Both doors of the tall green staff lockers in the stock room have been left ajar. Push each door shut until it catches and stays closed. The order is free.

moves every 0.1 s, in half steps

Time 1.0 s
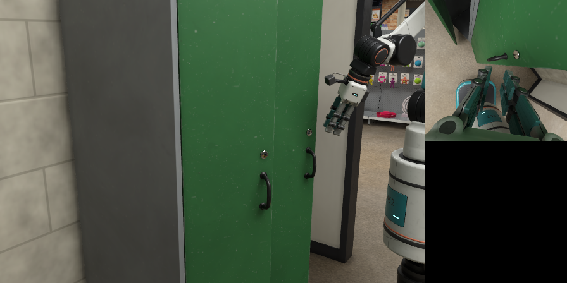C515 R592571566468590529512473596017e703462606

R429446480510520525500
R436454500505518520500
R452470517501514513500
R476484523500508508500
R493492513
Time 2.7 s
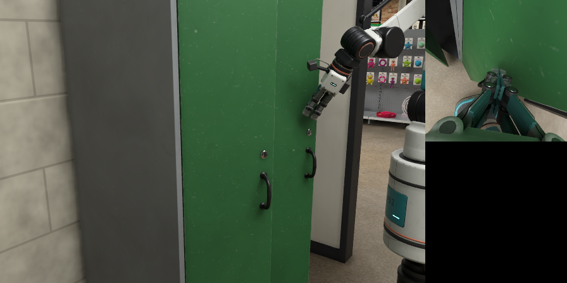C515 R576562572461584537528472592000e696461601

R476498562
R473498567500500500500
R466496568
R464496561
R464496551
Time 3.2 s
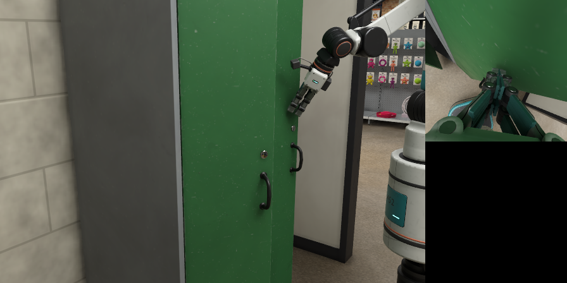C515 R567562589461585537527473592000e695460598

R472498538
R479498526
R491496512
R499496504
hold
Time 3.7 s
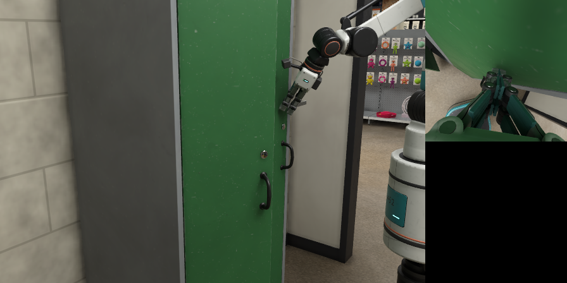C515 R562562595462585537527473592000e692460597

hold
R500506484500504502500
R503516457500508502500
R503526431500510502500
R504530412500510502500
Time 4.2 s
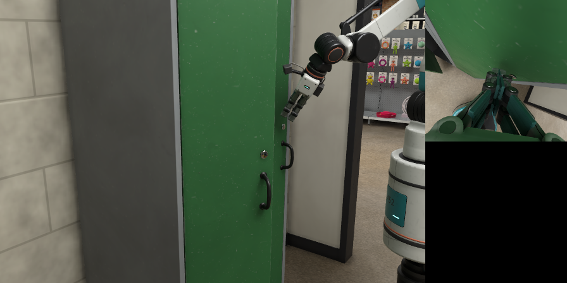C515 R562567583462584539534473590000e687460595

R503528406498510501500
R503524406495510503500
R501522405495510503500
R499520405495508503500
R496516404495508503500
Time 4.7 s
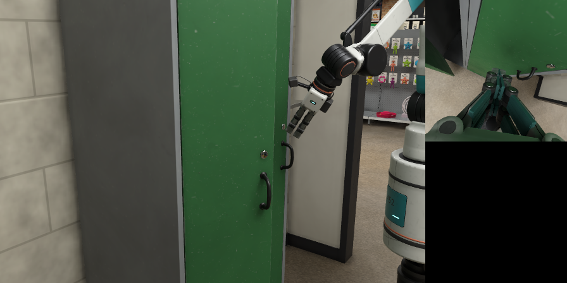C515 R562574556463584540542476587000e672461587

R496512404493508502500
R494508403493506504500
R491504405492506506500
R487498404492506506500
R483494405490506506500
